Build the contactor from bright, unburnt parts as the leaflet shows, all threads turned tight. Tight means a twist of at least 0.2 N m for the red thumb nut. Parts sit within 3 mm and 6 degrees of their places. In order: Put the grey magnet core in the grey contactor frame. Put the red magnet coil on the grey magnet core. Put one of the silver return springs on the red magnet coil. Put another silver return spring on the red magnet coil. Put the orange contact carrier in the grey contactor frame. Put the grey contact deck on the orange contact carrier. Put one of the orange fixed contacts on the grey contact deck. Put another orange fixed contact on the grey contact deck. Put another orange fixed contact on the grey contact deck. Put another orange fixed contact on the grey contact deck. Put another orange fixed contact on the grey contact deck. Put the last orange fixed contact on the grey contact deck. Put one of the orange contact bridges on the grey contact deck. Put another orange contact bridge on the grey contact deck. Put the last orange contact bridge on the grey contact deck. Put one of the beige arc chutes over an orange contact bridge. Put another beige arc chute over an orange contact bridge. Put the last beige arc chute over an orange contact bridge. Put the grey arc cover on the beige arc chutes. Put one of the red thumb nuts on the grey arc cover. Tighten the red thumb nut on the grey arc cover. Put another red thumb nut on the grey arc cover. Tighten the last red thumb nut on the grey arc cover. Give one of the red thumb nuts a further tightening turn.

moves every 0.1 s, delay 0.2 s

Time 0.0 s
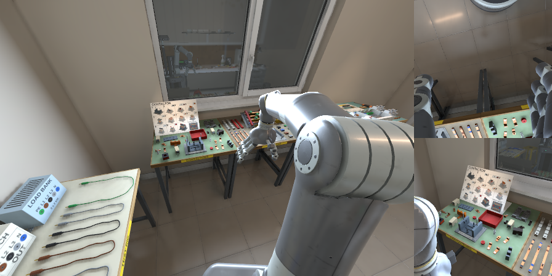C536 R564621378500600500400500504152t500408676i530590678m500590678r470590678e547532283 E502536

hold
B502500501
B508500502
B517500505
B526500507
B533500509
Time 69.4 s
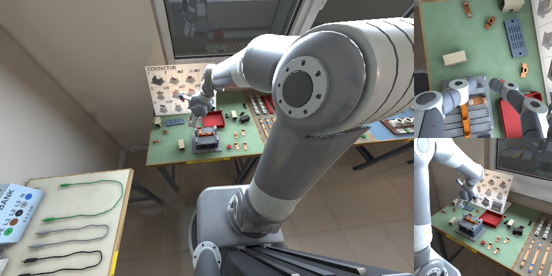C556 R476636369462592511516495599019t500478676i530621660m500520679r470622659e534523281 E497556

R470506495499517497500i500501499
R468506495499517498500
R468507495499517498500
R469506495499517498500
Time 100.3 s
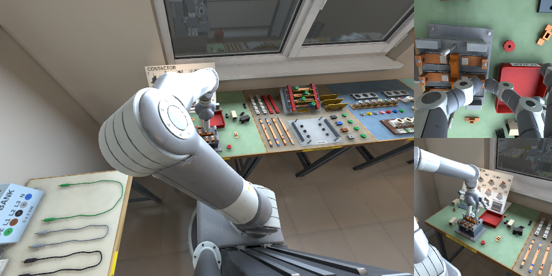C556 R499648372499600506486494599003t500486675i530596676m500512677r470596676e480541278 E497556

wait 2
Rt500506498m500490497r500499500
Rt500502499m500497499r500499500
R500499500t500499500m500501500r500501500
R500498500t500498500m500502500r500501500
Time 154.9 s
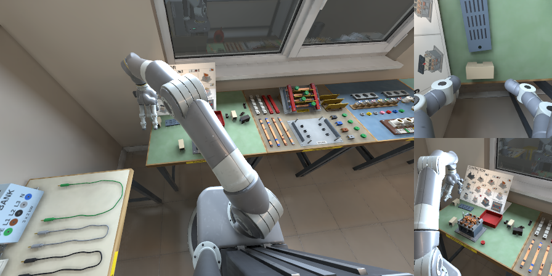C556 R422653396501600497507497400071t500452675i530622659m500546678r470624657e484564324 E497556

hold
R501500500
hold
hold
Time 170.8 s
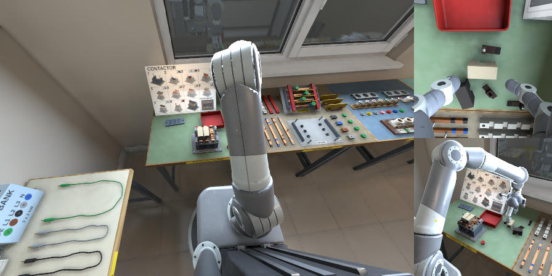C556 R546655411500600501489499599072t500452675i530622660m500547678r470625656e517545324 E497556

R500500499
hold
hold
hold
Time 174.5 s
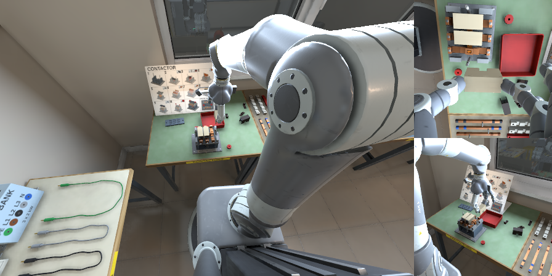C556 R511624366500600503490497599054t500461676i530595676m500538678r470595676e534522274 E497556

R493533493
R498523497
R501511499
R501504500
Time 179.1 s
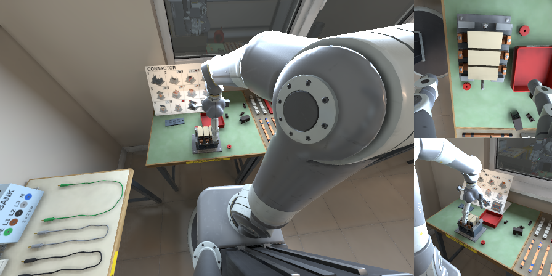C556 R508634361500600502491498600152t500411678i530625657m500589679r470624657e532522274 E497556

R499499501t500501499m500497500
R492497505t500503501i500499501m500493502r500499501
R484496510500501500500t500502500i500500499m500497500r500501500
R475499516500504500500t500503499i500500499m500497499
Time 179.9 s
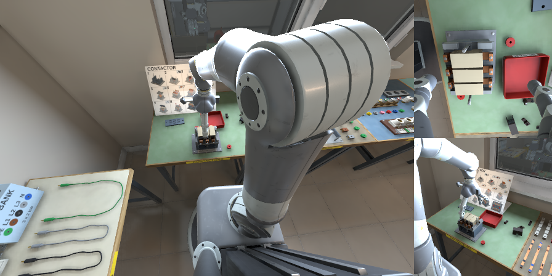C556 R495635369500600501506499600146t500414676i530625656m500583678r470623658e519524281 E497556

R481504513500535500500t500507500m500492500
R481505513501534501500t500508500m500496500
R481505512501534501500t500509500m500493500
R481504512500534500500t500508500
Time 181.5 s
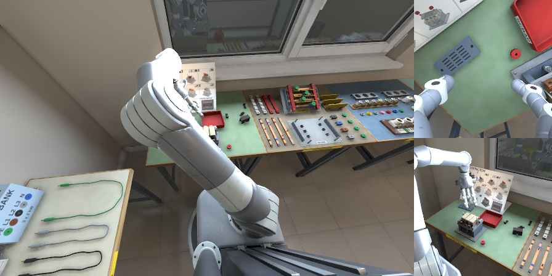C556 R460643392500600499580499440086t500444676i530625656m500554678r470623658e474552297 E497556

R483511511501534501500t500510493m500492496
R485514511501533501500t500506497m500495498
R485518510500530500500t500506493m500493492
R486527509500520500500t500505492m500495492
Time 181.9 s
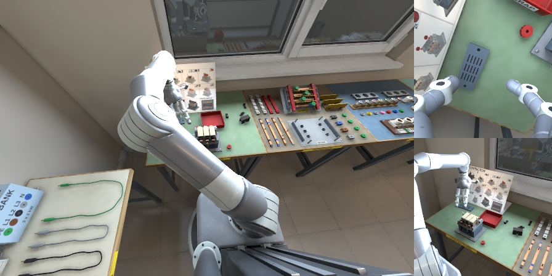C556 R453648397500600500539500408068t500454672i530625656m500545676r470623658e466564300 E497556

R489534508501510501500m500495492
R493531504t500504493m500497494
R498523502500500500500t500502501i500498502m500495500r500501499
R500513500t500498502i500499500m500499498
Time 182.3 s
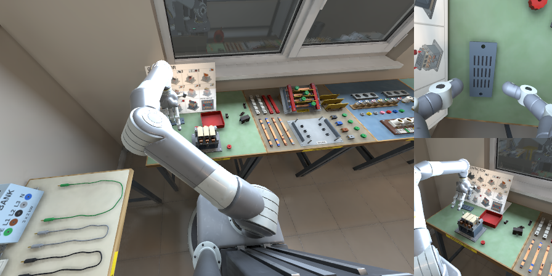C556 R448662400500600500519500402056t500459665i530625656m500539667r470623658e461574304 E497556

Rt500501500m500499500
Rt500503501i500497503m500493496r500500499
R500499500t500499500i500501499m500501499r500502498
Rt500500499m500500499
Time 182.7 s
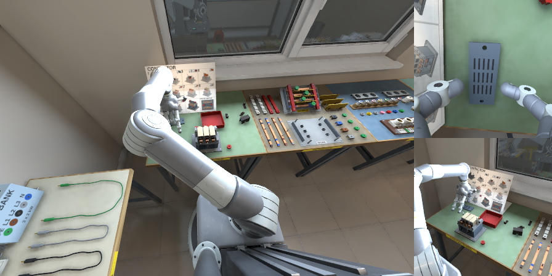C556 R448665400500600500519500402051t500461665i530624657m500536665r470622660e460576304 E497556

R500504500t500499497m500504500r500503497
R500509499i500505496r500505496
R500513499i500505496
R500515499t500502497m500497496
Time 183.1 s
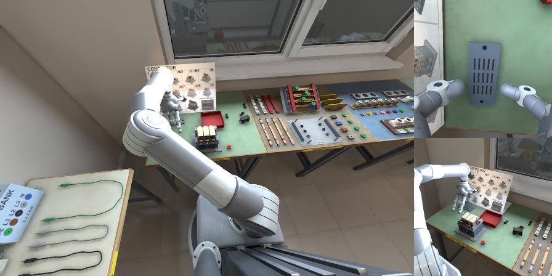C556 R448667400500600500519500402052t500461663i530620661m500537664r470620661e460576304 E497556

R501514499t500505495m500495495r500503497
R500512500501500501500m500496497e496507498
R500506500m500497499
R501502500500500500500m500497500
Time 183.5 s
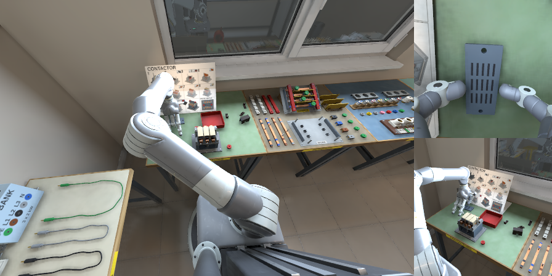C556 R447673400500600500519500402045t500465659i530625657m500533660r470622660e458579304 E497556

R501500500t500498503m500497499
Rt500500503i500497502m500494498r500501499
Ri500495504m500496498r500499501
Rt500503499i500494505m500496499r500498501
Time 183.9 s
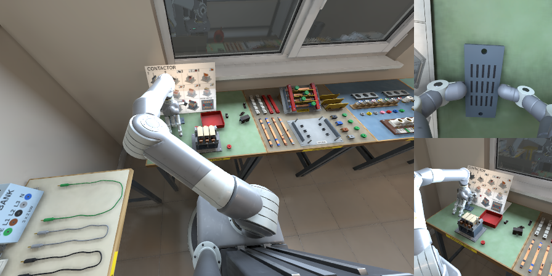C556 R448673400500600500519500402043t500464659i530624658m500531660r470621661e458580304 E497556

Rt500503498i500493505r500499501
R500499500i500493505
R500496500i500495504r500497502
R500493500i500497502m500495499r500499501
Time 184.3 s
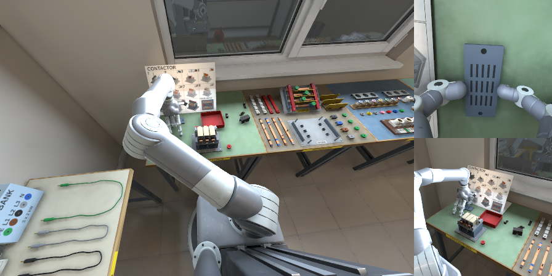C556 R448673400500600500519500402043t500464659i530615664m500531660r470619662e458579304 E497556

R500488500t500503498i500497503m500494498r500499501
R500475500t500504498i500495503r500497502
R501460500500501500500t500505498i500495503m500493498r500497502
R502451498t500505497m500492497r500497502
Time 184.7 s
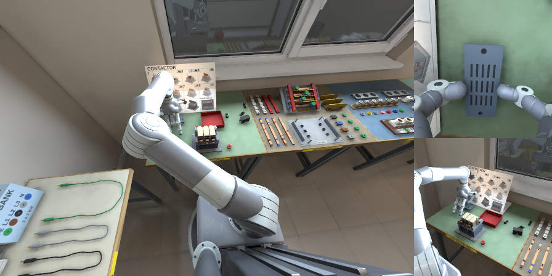C556 R448667399500600500519500402043t500464659i530612667m500530660r470617664e460576303 E497556

R505449496500501500500t500506497i500495503m500491497r500495503
R513452491500502500500i500495503m500490496r500493504
R522457484t500507497i500494504m500489496r500492505
R530468476499501500500i500494503m500488496r500492505
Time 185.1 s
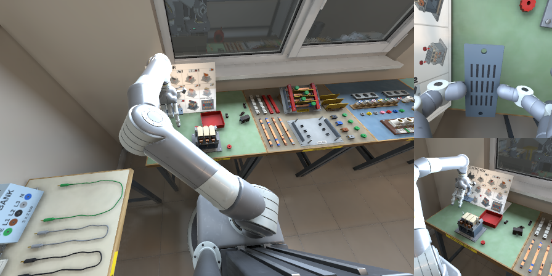C556 R451645397499600501517501401043t500464658i530606671m500531660r470610668e464565299 E497556

R537478472499502499500t500508497i500494503r500492505
R541487469i500495502m500487495r500492504
R542492468499501500500t500508496i500496502
R542494468499502499500i500497502r500496502e513478472
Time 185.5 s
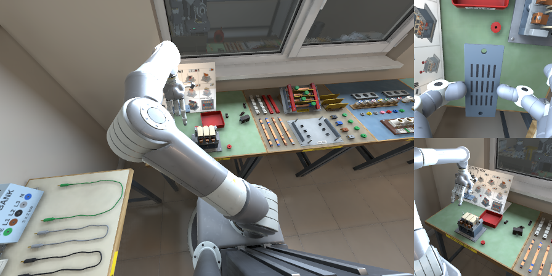C556 R466634386499600501515501401043t500464658i530599674m500530661r470601674e470552287 E497556

R542494468i500497501r500496502e514480472
R542494467499501499500e518480473
R543496467
R541502469499502499500
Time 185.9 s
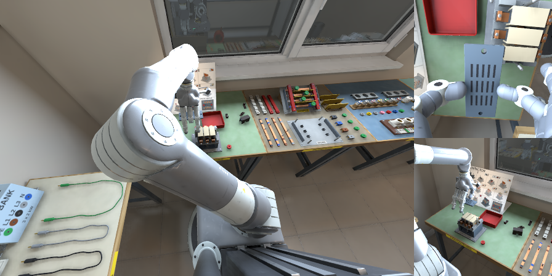C556 R484631371499600501512501401043t500465658i530595676m500531661r470596676e478542274 E497556

R536509472
R523515482
R510518493
R502513499
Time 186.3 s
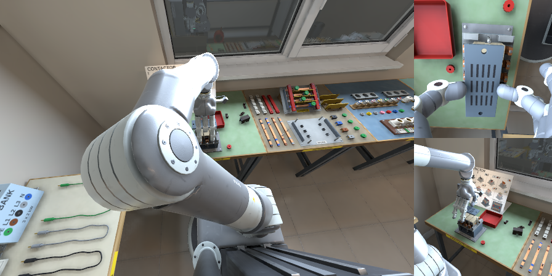C556 R499635360499600500511501401043t500465658i530595676m500531661r470595676e483537266 E497556

hold
hold
hold
hold
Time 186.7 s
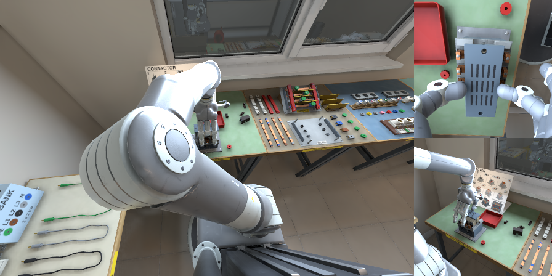C556 R499638359500600500511500401043t500465658i530595676m500531661r470595676e482538267 E497556

R500500500
R500501501499500500500
hold
R500501501499500500500
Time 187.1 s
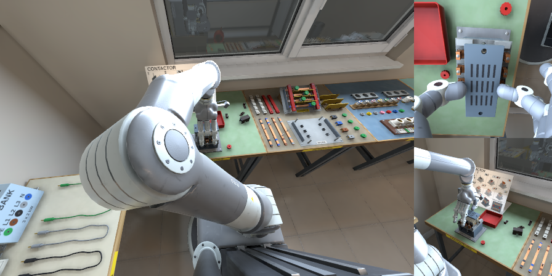C556 R499638360500600499511499401043t500465658i530595676m500531661r470595676e482538268 E497556

R500502499499500500500
R500504500
R500505500
R501505500
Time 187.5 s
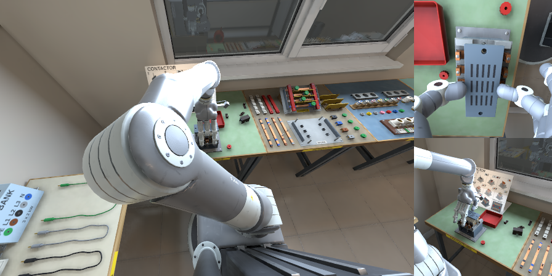C556 R499639360500600498511498401043t500465658i530595676m500531661r470595676e482539269 E497556

R501505500
R500504500
R500504500
R500505500
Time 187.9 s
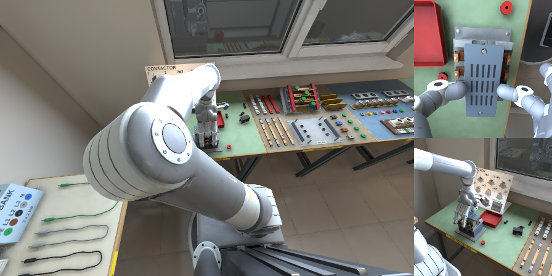C556 R499642360500600498511498401043t500465658i530595676m500531661r470595676e481539270 E497556

R500505500
R500504500e502499502
R500500500
hold
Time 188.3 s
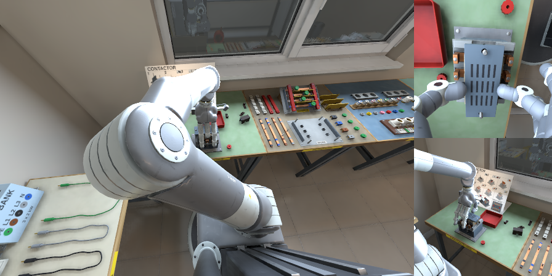C556 R500643360500600498511498401043t500465657i530595676m500531660r470595676e481540271 E497556

hold
hold
hold
hold
Re497502500
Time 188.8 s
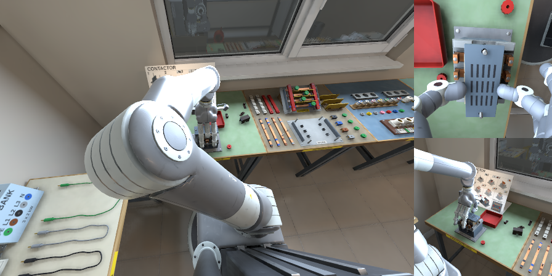C556 R499643360500600498511498401043t500465657i530595676m500531661r470595676e481539270 E497556

R500500499499500500500
hold
R500502500499500500500
R500503500
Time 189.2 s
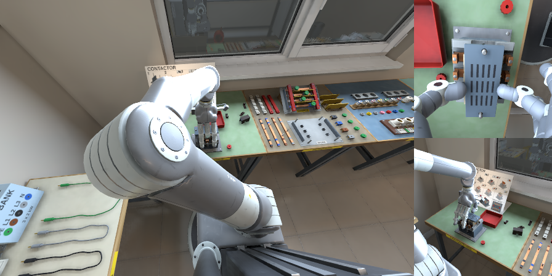C556 R499643359500600497511497401043t500464657i530595676m500531661r470595676e480540271 E497556

R500502500
hold
hold
Rt500507498m500488496
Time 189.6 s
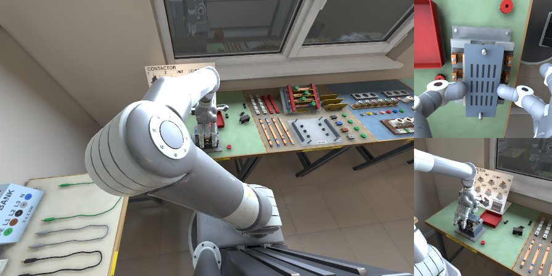C556 R499644359500600497511497401043t500464657i530595676m500531661r470595676e480540271 E497556

Rt500503499m500495498
R500499500t500500501m500501500
R500498500t500498503m500502500
R500491500t500497505m500504500
R503484500t500498503i500509496m500506503r500508496
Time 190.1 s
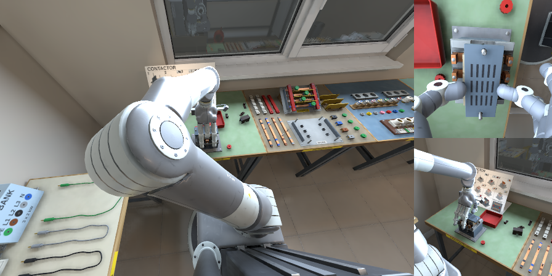C556 R499644359500600497511497401044t500464658i530595676m500531661r470595676e480540271 E497556

R517484496500498500500t500499500i500516492r500517491
R532488491500497500500t500502497i500521488m500500499r500517490
R542494489501495500500t500502496i500519488r500516489
R545501488501494500500t500504497i500516488m500496497r500516488e524486498
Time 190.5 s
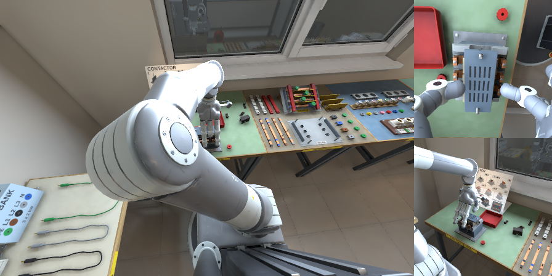C556 R507637358500600497513497401050t500462661i530609669m500536663r470609669e485536269 E497556

R544510488500494500500t500501499i500509493m500499500r500512491e523487502
R542519489500494500500t500503499i500500499m500495499r500502499e520490507
R533530491501494499500t500502500i500502498m500495500r500502498e516493513
R523539494501494499500i500502498e513495519
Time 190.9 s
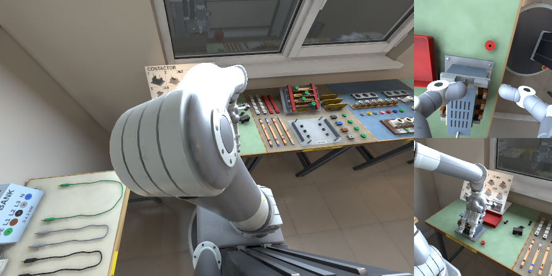C556 R526641352499600498523498403044t500465658i530623659m500533660r470623659e496531270 E497556

R512543497501494499500t500503500m500499499e509499524
R505541499501495499500t500506499i500497503m500495498r500498502e502503526
R501533500501497500500t500502500i500501500m500498500r500500499e497505522
R500523500t500502499i500496503m500495499r500497503e496506516
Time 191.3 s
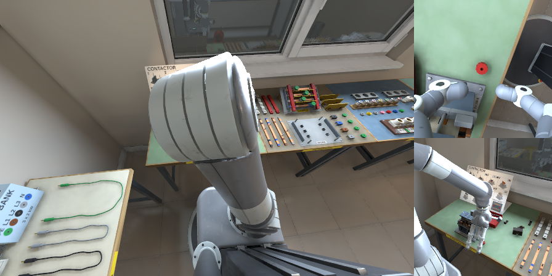C556 R533660350500600499532499405036t500468658i530624657m500528659r470624657e500530280 E497556

R500512500t500499500i500501499m500502501r500501499e497503507
Ri500503497r500504496e499500501
Rt500499501i500503497r500504496
Ri500505496r500504497
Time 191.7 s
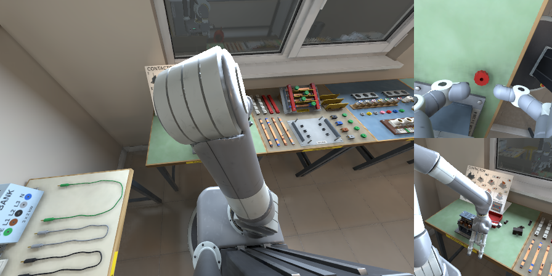C556 R533666350500600500533500405034t500470657i530621661m500527659r470622660e499531285 E497556

R500501500i500505496r500504496
R500504500i500503497r500503497
R500509500i500502498r500501499
R500513501i500501499
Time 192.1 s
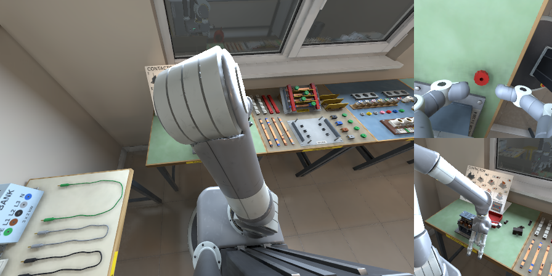C556 R533667350500600500532500405036t500469658i530624658m500528660r470625657e499532285 E497556

R501515501t500505500m500496500
R501514500t500512500m500489501
R500512500t500502499i500499501m500497499r500499501
R500507500t500501500i500500499m500498500r500499500
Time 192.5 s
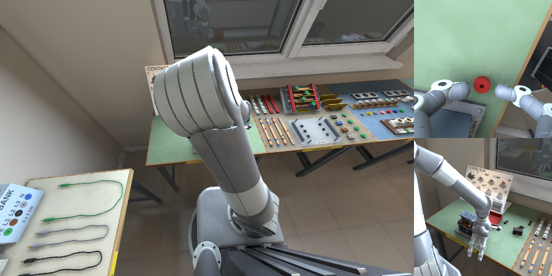C556 R533673351500600499532500405028t500473658i530624657m500524660r470625657e497534291 E497556

Ri500500499m500498499
Rt500502499i500497503m500493498r500497503
Rt500505497i500495504m500489496r500495504
Rt500507497i500492506m500488495r500492506
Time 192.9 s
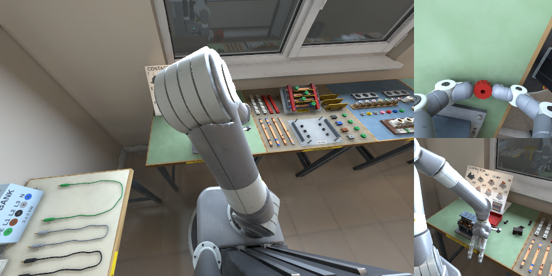C556 R533675351500600500532500405023t500474658i530624657m500520659r470624657e497535292 E497556

Rt500507497i500492506m500490496r500492506
R500499500i500492506r500492506
R500498500t500507497i500492505m500490496r500492505
R500496500i500492505r500492505
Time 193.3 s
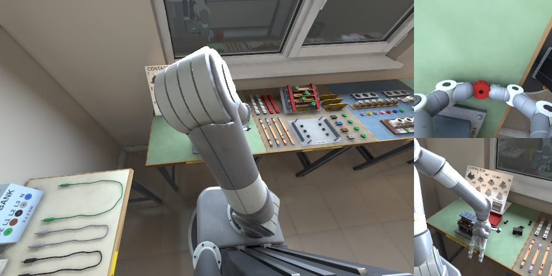C556 R533674351500600500532500405018t500476657i530615665m500517659r470615665e497535292 E497556

R500493500i500492505r500492505
R500489500i500493504r500492504
R500476500i500492504r500492504
R499464500500499500500i500492504r500493504
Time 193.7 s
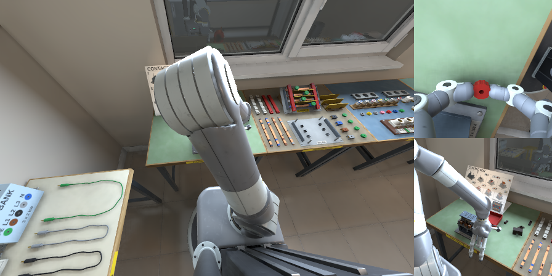C556 R533671351500600500532500405018t500476657i530605671m500517659r470605671e498533289 E497556

R500461499500494500500
R500465500500486499500t500507498i500496503r500496503
R500472501500473499500i500496502r500496502e531486479
R500479500499462500500
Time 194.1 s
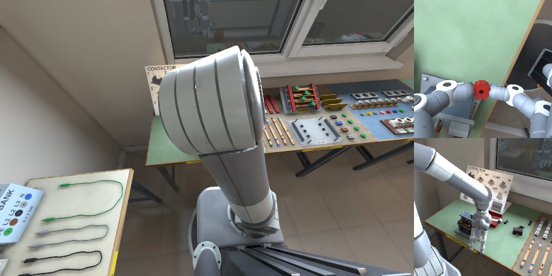C556 R533655351500600501542501409018t500476657i530598675m500517659r470598675e504528276 E497556

R501482500499457500500
R500483500500456500500
R499483499500456500500
R500483499500455500500
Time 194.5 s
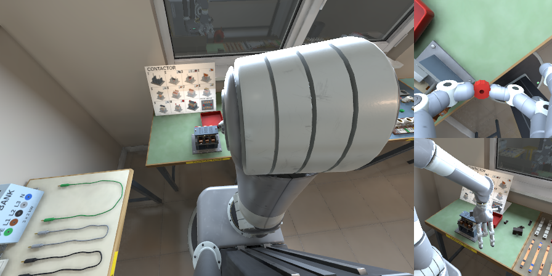C556 R533647351500600501588500452018t500476658i530594676m500518659r470595676e520523269 E497556

R500483500500457500500
R500484500499459500500
R500484500499460500500
R499485501500460500500e491502494
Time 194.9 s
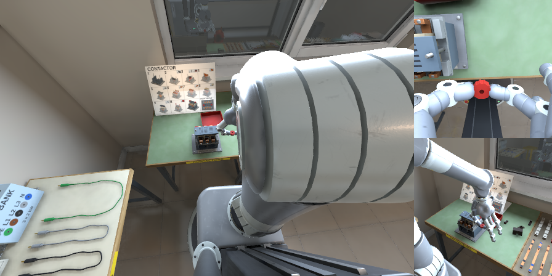C556 R533639351500600501599500517018t500476658i530594676m500518659r470595676e520523265 E497556

R498485500500459500500e486503494
R497484501499458500500e489503495
R497484503499457500500e492502497
R495485503500455500500e493502497
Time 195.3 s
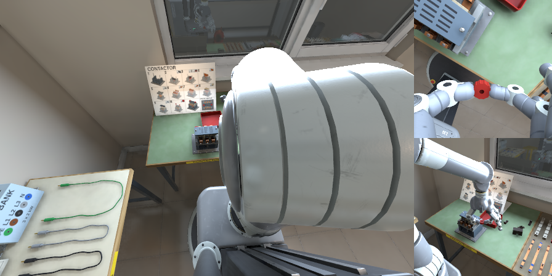C556 R532632351500600500569500572018t500476658i530594676m500518659r470595676e515524262 E497556

R491486504500455500500e493501499
R488491506500455500500e490503503
R487495508500456500500e486504506
R486501508499456500500e484505507
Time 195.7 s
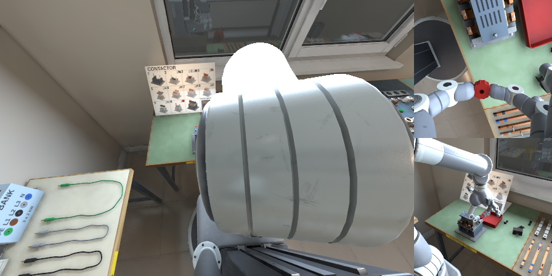C556 R528626353500600500506500600018t500476658i530594676m500518659r470595676e511525261 E497556

R485505508500455500500e484505509
R485508508500458501500e492503508
R483511508500464501500e510497510
R480516511500477500500
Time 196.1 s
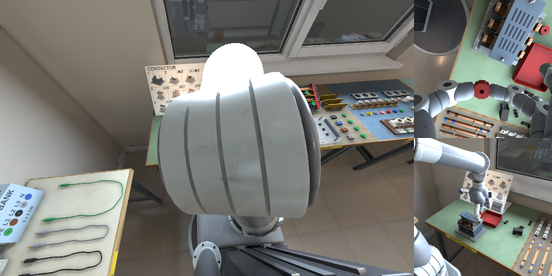C556 R522628357500600500443500582018t500476658i530594676m500518659r470595676e506526265 E497556

R478521512500489500500
R484523509e500501515
R493520504
R499511500m500488494
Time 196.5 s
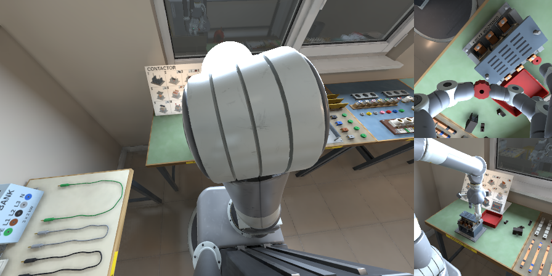C556 R513637361500600499425501566018t500476658i530594676m500518659r470595676e509526272 E497556

hold
hold
hold
R500500501
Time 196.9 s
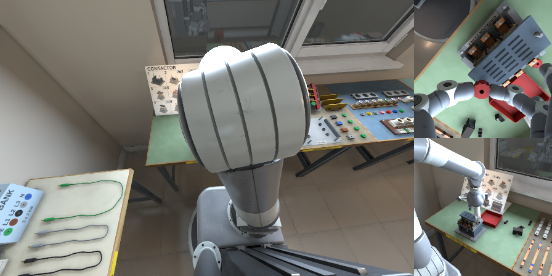C556 R513640361500600499426501567018t500476658i530594676m500518659r470595676e508526274 E497556

R500500502
R501501502500500501500
R501503501
R501504500
